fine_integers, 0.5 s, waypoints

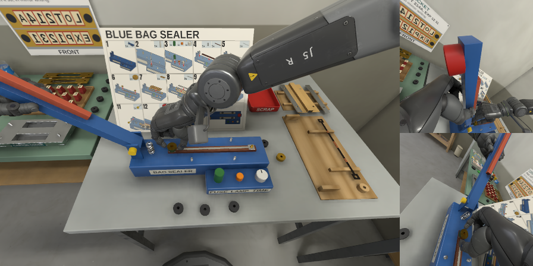R 425 44 88, 0 1 -100, 29 96 0, 16, tips 12 25 124, 16 69 125, 7 44 64, -10 42 57, -22 41 51. L 432 269 242, -3 -99 -17, -100 3 0, 16, tips 15 -25 124, 15 -66 126, 6 -45 62, -10 -43 55, -22 -41 51. Base. Head -4 40. Camera 167 -4 446, 63 -6 -77, -7 -100 1
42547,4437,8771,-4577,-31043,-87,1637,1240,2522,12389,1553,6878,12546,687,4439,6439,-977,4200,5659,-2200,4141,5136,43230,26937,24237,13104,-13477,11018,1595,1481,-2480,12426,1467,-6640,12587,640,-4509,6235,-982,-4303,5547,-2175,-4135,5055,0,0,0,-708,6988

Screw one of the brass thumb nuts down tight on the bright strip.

42421,4444,8736,692,-31443,86,1812,1482,2375,12390,1451,7018,12509,586,4404,7357,-973,3994,6525,-2067,3833,5786,43203,26928,24306,13162,-13516,10911,110,1815,-3937,12021,1679,-5079,12158,640,-4515,6234,-992,-4322,5515,-2101,-4039,5139,34,21,4,-653,6967
